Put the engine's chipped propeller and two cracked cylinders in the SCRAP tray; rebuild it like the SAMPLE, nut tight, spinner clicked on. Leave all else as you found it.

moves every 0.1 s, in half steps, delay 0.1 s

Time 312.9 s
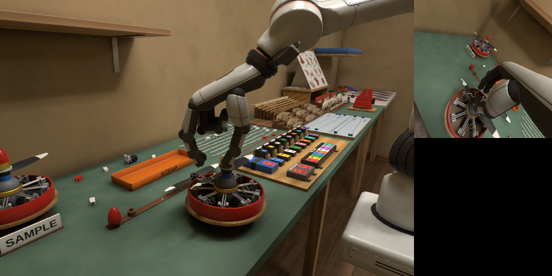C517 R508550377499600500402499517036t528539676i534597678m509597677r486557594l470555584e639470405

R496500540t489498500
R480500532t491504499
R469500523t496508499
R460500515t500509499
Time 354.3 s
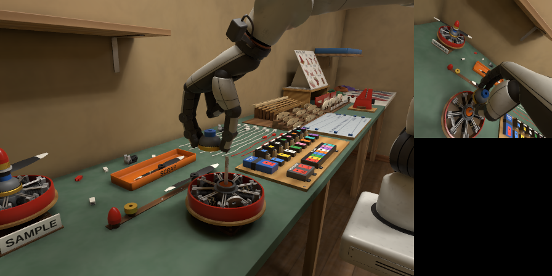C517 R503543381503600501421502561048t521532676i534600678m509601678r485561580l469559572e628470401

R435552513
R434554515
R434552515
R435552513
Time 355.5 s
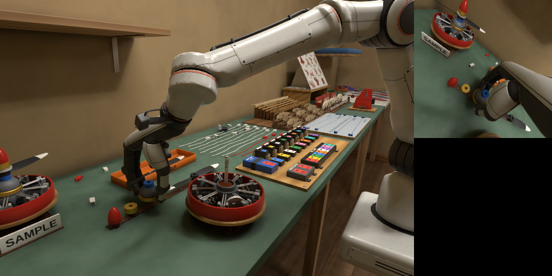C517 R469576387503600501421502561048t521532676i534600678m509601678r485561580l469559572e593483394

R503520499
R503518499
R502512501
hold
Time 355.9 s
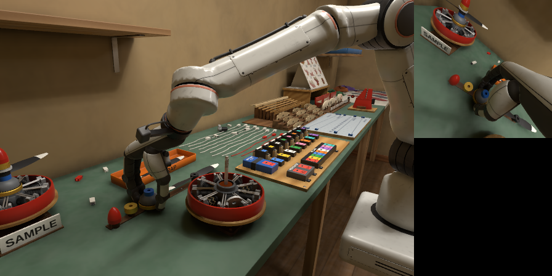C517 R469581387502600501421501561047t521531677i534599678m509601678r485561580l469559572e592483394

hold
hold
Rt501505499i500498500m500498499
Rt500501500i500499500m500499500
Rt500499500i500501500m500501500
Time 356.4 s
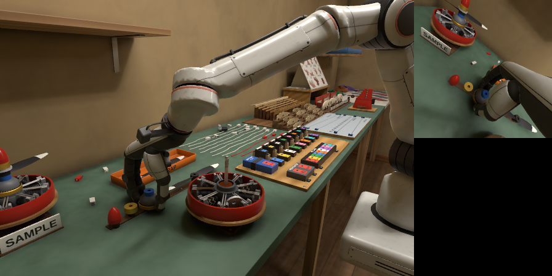C517 R469581387501600501421500561047t521531677i534599678m509600678r485561580l469559572e592483394

Rt500499500i500502500m500502500
Rt500498500i500503500m500503500
Rt500498500i500504500m500503500
Rt501494500i500509501m500506500r500499502l500499502
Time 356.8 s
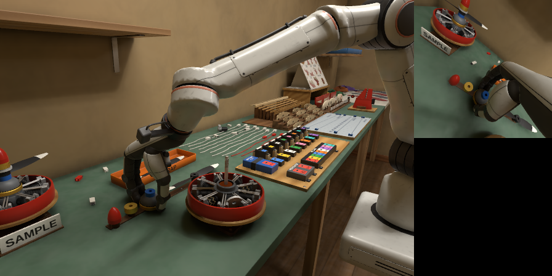C517 R469581387502600501421500561051t521529677i533600677m509602678r485561580l469559572e592483394

Rt501493500i500510501r500499505l500499505
Ri501511501r500498505l500498504
Rt500499500i501509501r500498509l501498507
R503496502t500502500i501508500l501499505
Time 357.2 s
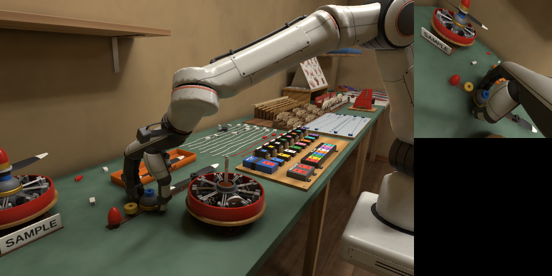C517 R469581387501600501421500561063t521523677i533606678m509608678r486559584l468558577e592483394

R503476502r500499507
R503450502i500501500r500500503l501500502
R507428500i500496500r500499502l501500502
R519418496i500495500
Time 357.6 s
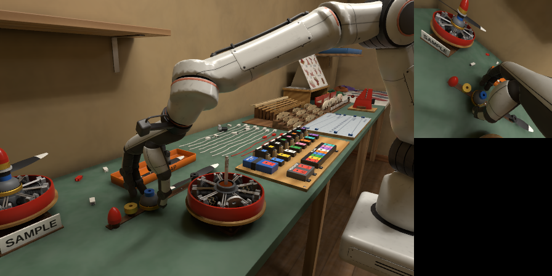C517 R469576387502600501421501561065t521525677i534614678m509608678r486557593l469557582e593482394

R540418493l500499502
R561422489
R577434487499500502500
R586444484l501500500
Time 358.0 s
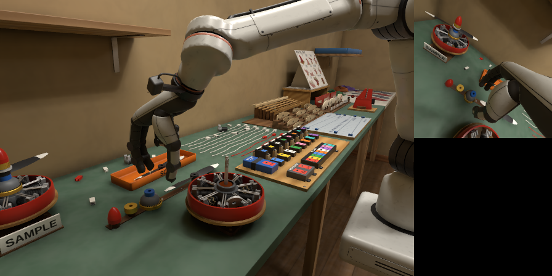C517 R475561386502600501421501561063t521525677i534609678m509608678r486557594l469556584e603477396

R588448485
R588450485
R587450487
R585458486498500499500
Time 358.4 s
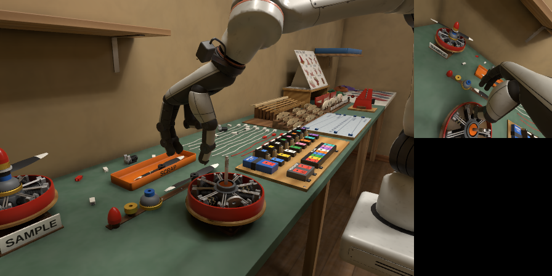C517 R493549383500600501421499561063t521525677i534609678m509608678r486557594l470556584e621471399

R585474486
R567500488
R538526493
R515534498
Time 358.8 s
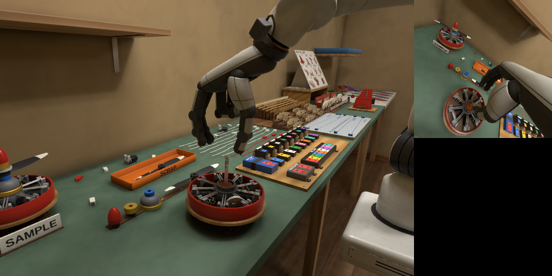C517 R512542379499600500421499561063t521525677i534609678m509608678r486557594l470556584e636470404

R506520502
hold
hold
hold
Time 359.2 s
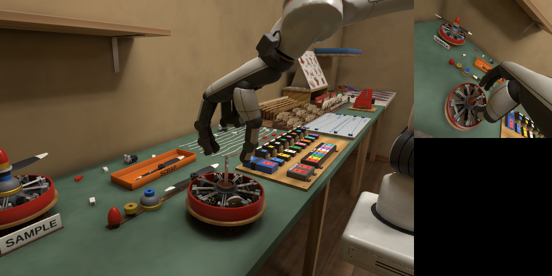C517 R514547379500600500421500562063t521525677i534609678m509608678r486557594l470556584e636470404

hold
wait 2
R503534499t500505500i500495500m500495500
R504566498
R504572498500502500500t500504500i500495500m500495500
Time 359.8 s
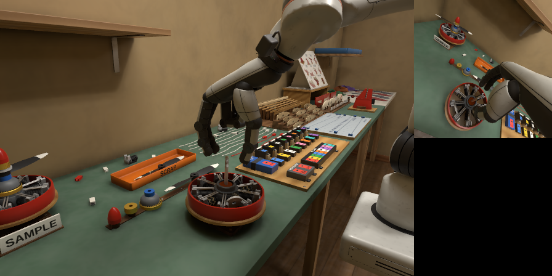C517 R514549379500600500421500561060t521526677i534608678m509607678r486557594l470556584e636470404

R503554499t500504500i500495500m500496500
R503542502t500499500i499500500m500501500
R502532501t500503500i499499500m500498500r500501499l500500499
R502518501t500502500i500499500r500501500l500500501
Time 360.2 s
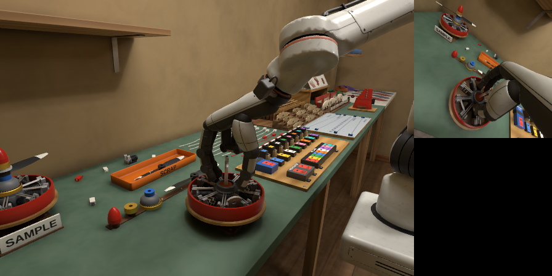C517 R514562379500600500422500562050t522530677i534601678m509602678r486557594l470556584e633470403

Ri500499500m500499500l501500500
Rt500505499i500497500m500498500r500500498l501500498
Rt500505499m500498499r500500496l501500496
Rt500505499i500497499m500497499r500500496
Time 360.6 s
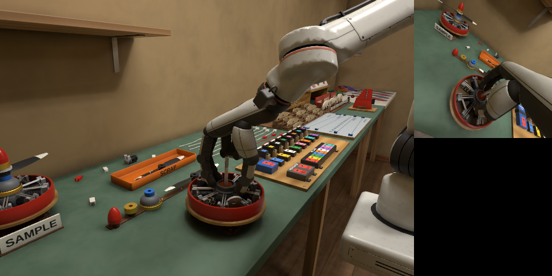C517 R514565378500600500422500562048t522532677i534601678m509601678r486557594l470556584e633470402

R502500501t500503500i500497500m500497500r500500496l500500496
Rt500502500i500497500m500497500r500501496l500501497
Rt500502500m500497500
Rt500503499i500497499m500496499
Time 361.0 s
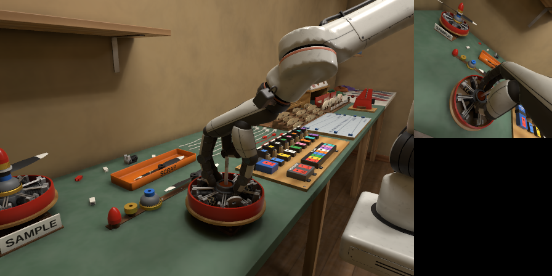C517 R514565379500600500422500562040t522538676i534598678m509600678r486557587l470556579e632470402

R502498501
Rt500502500m500496499
R502494501t500503500i500497500m500495499
R503488499t500504500r500501498l500501499
R503476499t500505499i499496500m500494499l500501498
R503466499t500507499i499495499m500493498r499501497l500501498
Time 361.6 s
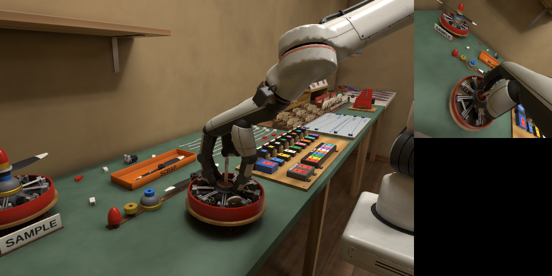C517 R514564379500600500422500562038t522539676i534597678m509599678r486558586l470557578e633470403

R502456501t500507499i499494499m499492498r499501497l501501498
R502450501t500509498i500495499l501501498
R502442501t500511497m499492498r500501497l500500498
R500438500t500512497i500495499r500502497l500500498
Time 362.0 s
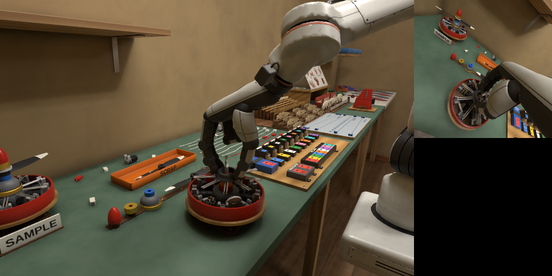C517 R514557379500600500422500562037t522538676i533595678m509597678r486559583l469559575e635470403

R499442502t501511498i500496499m500493498
R501456503t501509498
R502474501t500508499i500497500m500494498l500501499
hold
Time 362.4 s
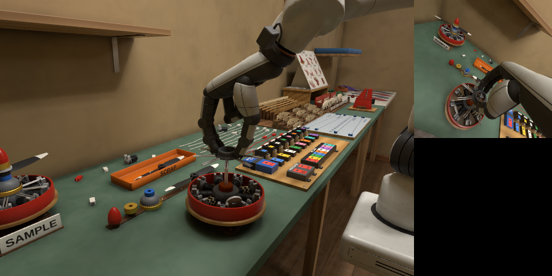C517 R514545379500600500422500562036t522539676i533595678m509597679r486561580l469559573e636470404

R502500501i500497499r500500499
hold
R502494501
R497466498t501509498m499493498
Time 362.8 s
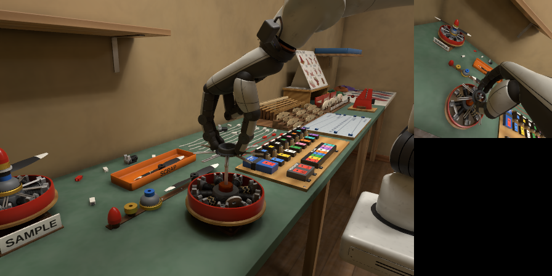C517 R514543378500600500422500562036t522539677i533595678m509597679r486561579l468560572e636470404

R489442488
R469464466t501510497i500496499
R450508444t501512497m499492497
R439544432i500495499
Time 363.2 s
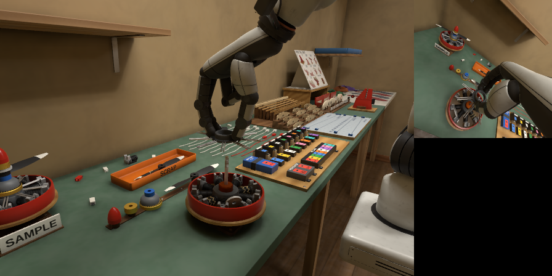C517 R511535375500600500422500562036t522539676i533595678m509597679r486561579l468560572e633470402

R440558431
R440564431
R438564430
R438564430
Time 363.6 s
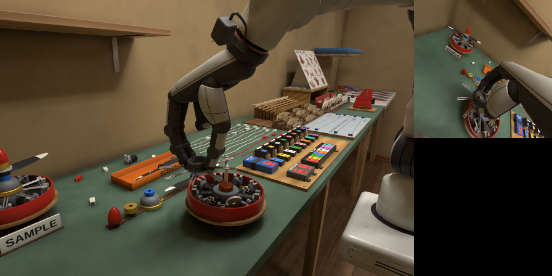C517 R499544362501600500422500562036t522539676i533595678m509597679r486561579l468560572e616473393

R440566431
R448572440
R457580451
R471582467
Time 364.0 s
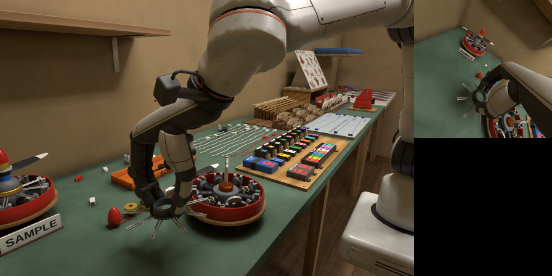C517 R484560345501600501422501562036t522539676i533595678m509597679r486561579l468560572e600481382

R486574484
R498554496
R502542501
R502532501
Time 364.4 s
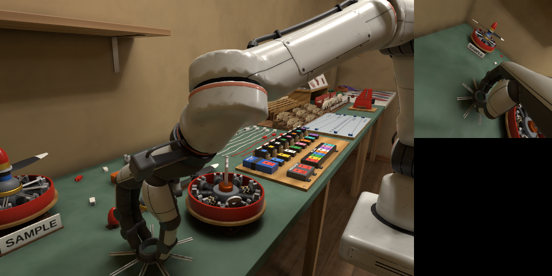C517 R480574341501600500422501562036t522539676i533595678m509597679r486561579l468560572e594486377

R502524501t500508499i500497500m499494498
R502512501
Rt500508498
R502502501500502500500t501510498i500497499m500493498
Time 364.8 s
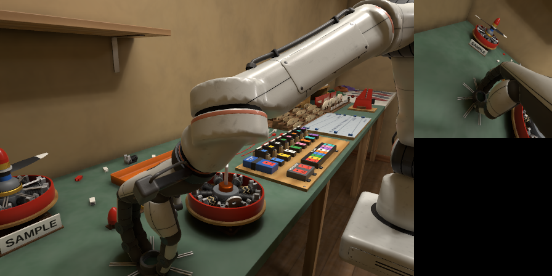C517 R480581340500600500422500562037t522538677i533595678m509597678r486561579l468560572e593487377

Rt501511497i500496499
Rt501513497m499492497
Rt501509498i500497499m499494498
Rt500503500i500499500m500498500
Rt500499500i500501500m500501500
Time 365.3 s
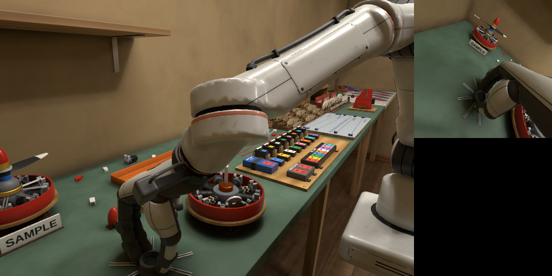C517 R480581340500600500422500563037t522538677i533595678m509597679r486561579l468560572e593487377

Rt500498500m500502500
Rt500498500i500502500m500502500
Rt500497500i500503500m500503500
Rt500496500i500505500m500504500
Rt500496500m500504500
R503498502i500503500
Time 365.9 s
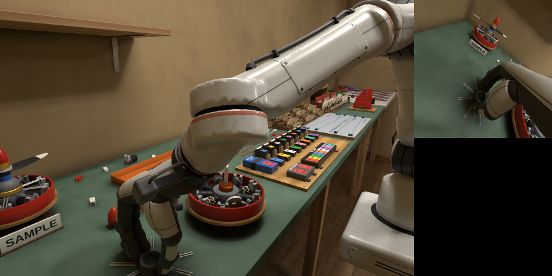C517 R480581340500600500422500563044t521535676i533599678m509601678r486561579l468560572e593487377

R503480502t500497500i500502500m500502500
R501460503t500499500
R499450502i500499500m500498500r500499502l500499502
R502458501t500501500r500497509l501497507
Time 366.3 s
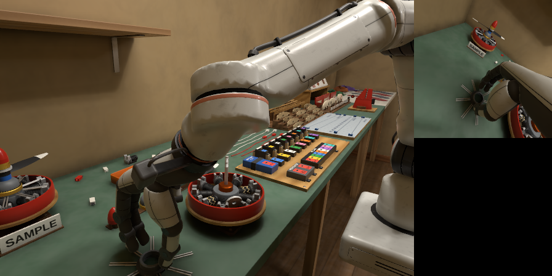C517 R480575341500600500422500563049t521532676i533601678m509603678r486561579l468560572e594486377

R502474501r500498506l502495507
R502490501m500499500r500499504l501498506
Rr500498505l500501504
Rl500501504
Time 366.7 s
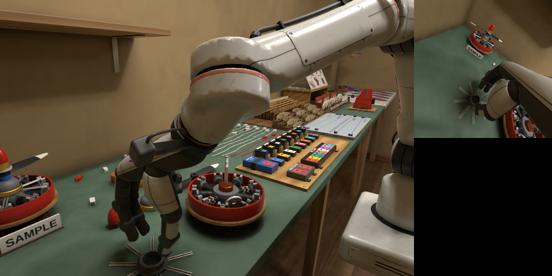C517 R480571341500600500422500563047t521533676i533600678m509601678r486558586l469555580e594486378

Rr500501502l501500502
Rt500495502i500507502m499494497r500502501
Rt500480503i497523503m498476481
Rt500465501i492537500m499463454r500500502
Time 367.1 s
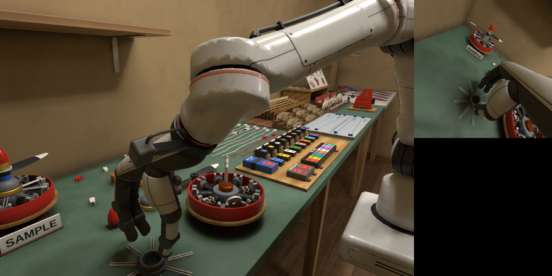C517 R480571341500600500422500563050t521529678i533605680m508596675r486558591l470556583e594486378

Rt500462497i490534497m500474447r500499502l500499501
Rt500473496i492523495m502490459r500499502
Rt500486497i496510497m501498476
Rm501499488l501500501
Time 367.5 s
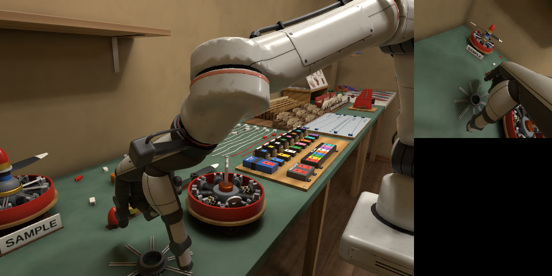C517 R480571341500600500422500563097t521486676i522646677m508563614r486557593l469555584e594486378

hold
Rt500504501i500497501m500500498
R513488506504506500500t500511502i500487502
R532476516510516499500t500515501i500483502
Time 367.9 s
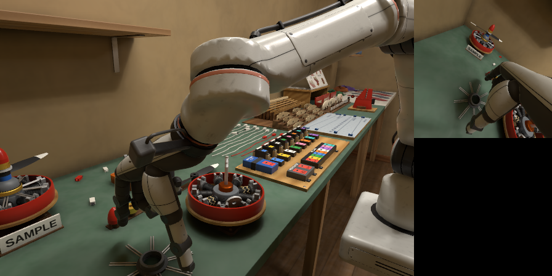C517 R480571341500600500423500563096t521487676i522646677m509562606r486557594l470555585e594486378

R547464523515524498500t500513500i500487500
R554460527518528497500t500510500i500489500
R555460528519530496500t500511500i500489500
R557460529519530493500t500512500i500488500
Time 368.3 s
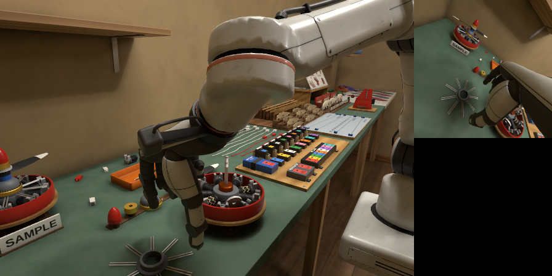C517 R490564346501599511435493576068t521504677i522626678m509562606r486557594l470555585e597485377

R556460531520530491500t500510500i500489499
R555458533519532489500t500509500i500488491
R553460532519532489500t500509495i500488483
R555462533519532489500t500510488i502489481
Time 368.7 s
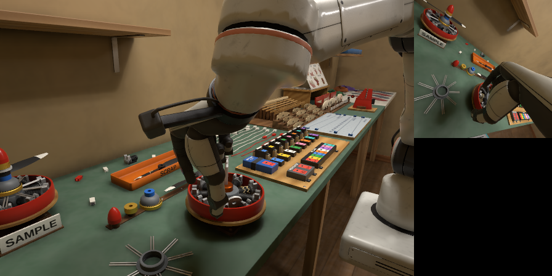C517 R502555354510597522453485587046t521518677i522608672m509562606r486557594l470555585e598485375

R558464532519532486500t501509484i502490489
R555470533517532485500t500503491i502490496
R548500529516528486500t501505489i501490499
R538540522512522489500t501509493i501489500
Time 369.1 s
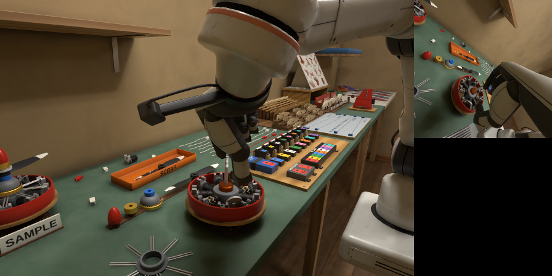C517 R513548360522593529471478593029t522528662i524596657m509562606r486557594l470555585e596486374

R525560516508514491500t502511495i501495500
R511556509t502509499i501496500
R505538503t501506500
R503516502t500508500
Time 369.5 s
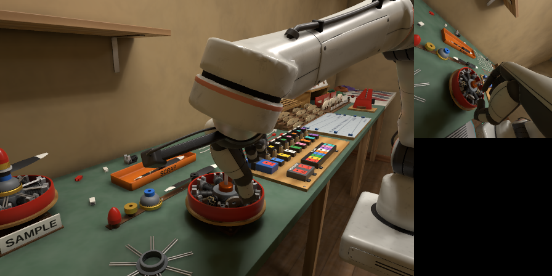C517 R519559363530590531480474594012t524541655i526586657m509562605r486557594l470555585e593489373

Rt500499499i500497499m500500499l500500499
Rt500501498i500495498m500500497r500500497l500501497
Rt500503500i499500500m500500501r499500500l500501500
Rt500503500i500499500m500500501r500500501l500500501
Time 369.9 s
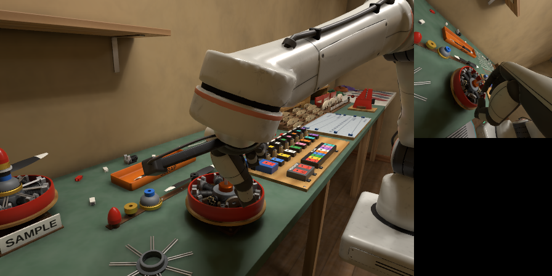C517 R519560363530590531480474594008t524543654i526583656m509562604r486557593l470555583e593489372

Rt500505499i500497499m500500498r500501498l500500499
Rt500501500i500501500m500501501r500500501l501500500
Rt500501501l501500501
hold
hold
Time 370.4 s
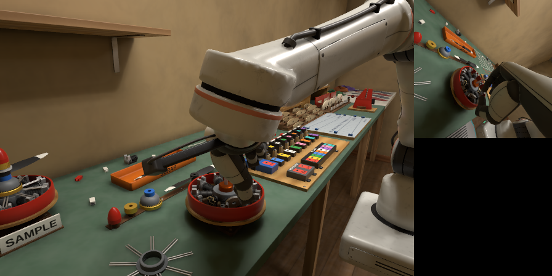C517 R519560363530590531480474594004t524548654i525585656m509562605r486557593l470556584e593489372

hold
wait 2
R501514506
R501530510
R501532510
